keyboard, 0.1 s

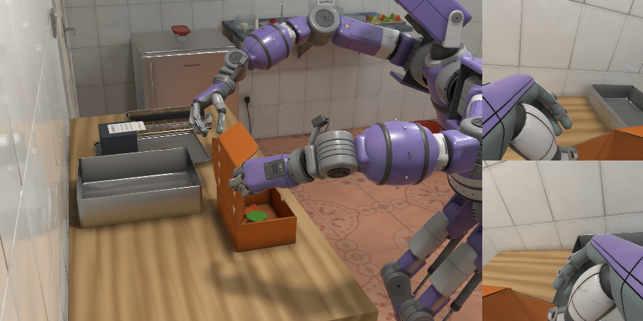R -78 548 1350, 18 68 -71, -96 -1 -26, 22, tips 15 28 124, 24 65 125, 6 65 125, -10 40 66. L 18 533 1023, -24 70 67, 96 9 26, 22, tips 15 -28 125, 24 -65 125, 6 -66 125, -10 -40 66. Base. Camera 752, 0 43 90, 100 0 0

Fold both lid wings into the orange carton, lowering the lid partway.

L> a2 f4 w1 i1 l1
